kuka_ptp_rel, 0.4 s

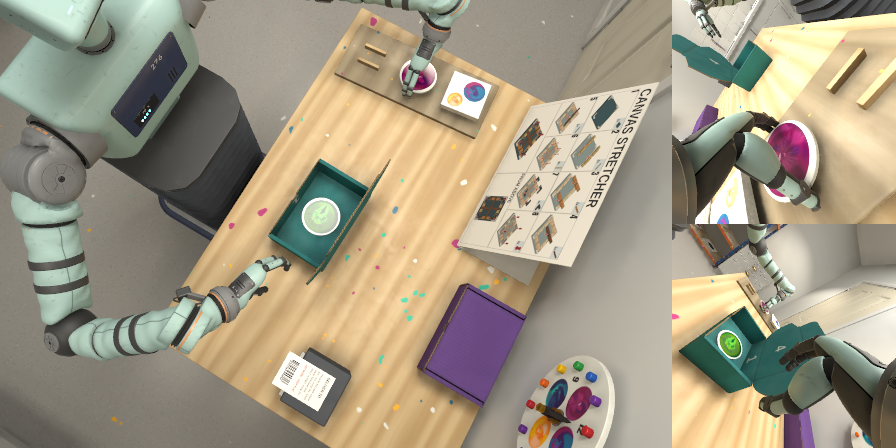R joints 34 57 -9 115 116 -77 -22, 475 -192 1033, 33 25 -91, 15 94 31, 50, tips 13 8 104, 18 71 105, 3 71 105. L joints 36 49 3 66 123 -126 -47, 497 430 879, 9 6 -99, -4 100 5, 81, tips 14 12 103, 18 -100 98, 3 -100 99. Torso joints 253. Base. Camera 608 -183 1902, -9 17 -98, 86 50 1

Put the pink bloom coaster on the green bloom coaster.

R: GRIP(50.4)
L: PTP_REL {A1 0.04, A2 -0.01, A3 -0.01, A4 -0.05, A5 -0.01, A6 0.00, A7 -0.01}
L: GRIP(75.9)
L: SET_thumb({thumb_x -2.8, thumb_y -18.1, thumb_z 3.3})
